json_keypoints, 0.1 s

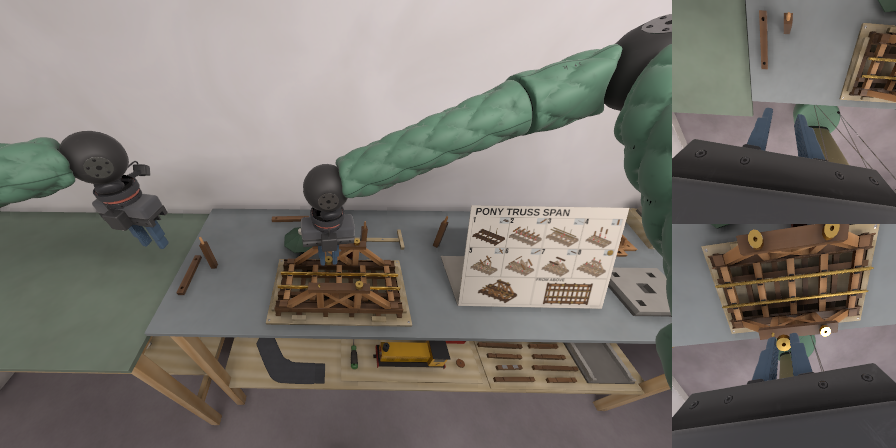R 551 34 1099, 0 0 -100, 13 -99 0, 18. L 540 426 1161, 0 0 -100, -15 -99 0, 32. Base. Head 1 43. Camera 145 7 1598, 73 2 -69, 3 -100 0
{"right": {"points": [550.8, 34.0, 1218.8, 548.4, 52.3, 1098.7, 553.3, 14.9, 1098.8]}, "left": {"points": [540.1, 426.2, 1281.0, 536.2, 400.2, 1161.1, 544.2, 451.4, 1160.9]}, "base": [0.0, 0.0, 0.000], "head": [0.025, 0.750]}

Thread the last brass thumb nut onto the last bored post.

{"right": {"points": [530.7, 55.9, 1190.0, 528.2, 65.5, 1070.0, 533.2, 46.1, 1070.0]}, "left": {"points": [540.2, 426.4, 1281.1, 536.3, 400.3, 1161.2, 544.3, 451.6, 1161.0]}, "head": [0.023, 0.749]}
